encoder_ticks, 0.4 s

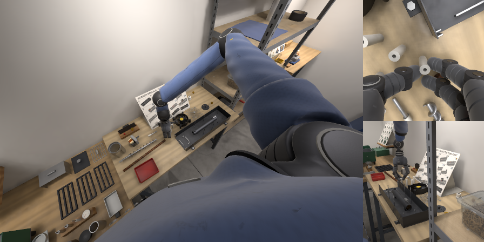R joints 87 29 -125 112 -57 -16 7, 593 -121 895, 0 0 -100, -96 29 0, 3, tips 0 -14 175, 15 15 178, -15 7 175. Torso joints 931. Base. Head -24 55. Camera 124 -35 1735, 52 -23 -82, -41 -91 0
3037,2374,629,3325,1399,1871,2123,3,0,-14,175,15,15,178,-15,7,175,931,0,0,2048,1776,2672

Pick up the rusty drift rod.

3036,2376,640,3320,1391,1878,2172,0,0,-9,172,15,6,175,-15,7,175,931,0,0,2048,1776,2671
